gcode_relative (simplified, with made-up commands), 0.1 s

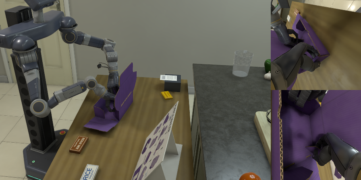R 567 -94 39, 30 -24 -92, 64 77 1, 0, tips 17 37 106, 19 51 108, 6 46 62, -10 43 56, -22 42 51. L 478 95 46, 27 24 -93, -8 97 23, 17, tips 17 -33 123, 23 -66 124, 6 -65 123, -10 -41 62, -21 -40 56. Base. Camera 1214 -1364 1008, -33 80 -50, 92 38 0

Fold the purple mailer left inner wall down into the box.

T2 G91 G1 X0.0 Y0.0 Z0.0 A0.0 B0.0 C0.0 S0.0
T2 M100 (ring) 0.0 0.0 -2.2
T2 M100 (little) -0.8 -0.6 -1.5
